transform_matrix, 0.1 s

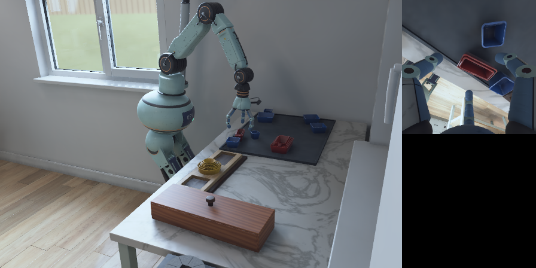R 416 -118 74, -6 -2 -100, 17 -99 1, 104, tips 0 -60 147, 52 30 147, -52 30 147. Base. Camera 993 -1751 700, -41 84 -36, 90 43 -4
matrix: 0.984 0.169 -0.056 0.416 0.168 -0.986 -0.021 -0.118 -0.059 0.011 -0.998 0.074; gripper: 0.104; thumb: 0.000 -0.060 0.147; index: 0.052 0.030 0.147; middle: -0.052 0.030 0.147
base: 0.000 0.000 0.000

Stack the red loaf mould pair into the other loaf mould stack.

matrix: 0.979 0.202 -0.009 0.418 0.202 -0.979 -0.003 -0.117 -0.009 0.001 -1.000 0.066
